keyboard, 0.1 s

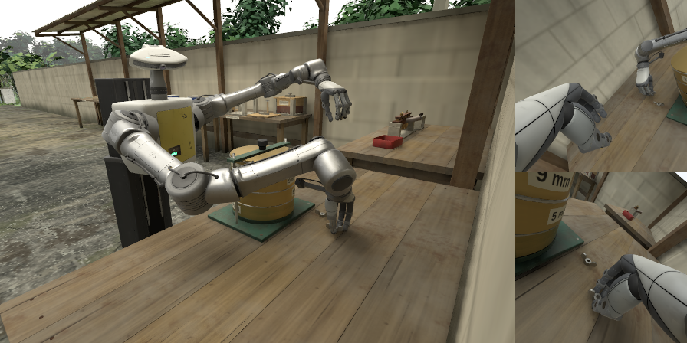R 216 408 697, 2 100 2, 50 -2 87, 10, tips 16 36 134, 25 62 136, 7 61 135, -12 57 132. L 287 142 1041, 11 97 -22, -43 25 87, 30, tips 15 -28 134, 25 -74 136, 7 -73 135, -11 -74 132. Base. Camera 424, -1 32 95, 100 2 0

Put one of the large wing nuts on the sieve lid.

R> x10
